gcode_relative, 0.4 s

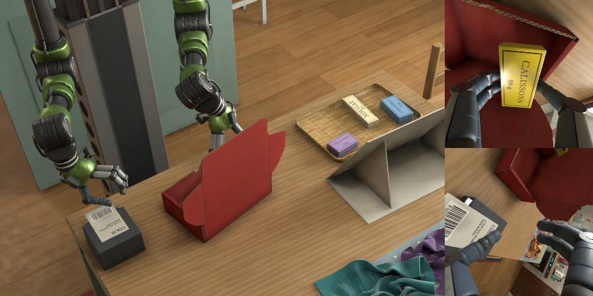R 474 -272 167, 53 53 -66, 41 53 75, 54, tips 0 -36 134, 12 35 135, -12 35 135. L 493 61 119, 38 -4 -92, -29 94 -17, 50, tips 0 33 145, 12 -34 147, -12 -33 147. Base. Camera 1532 -592 1293, -63 38 -68, 57 82 -7

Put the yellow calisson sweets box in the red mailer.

T1 G91 G1 X0.0 Y0.0 Z0.0 A0.0 B0.0 C0.0 S54.7
T2 G91 G1 X20.5 Y-80.9 Z-23.8 A3.1 B6.6 C-6.7 S34.9
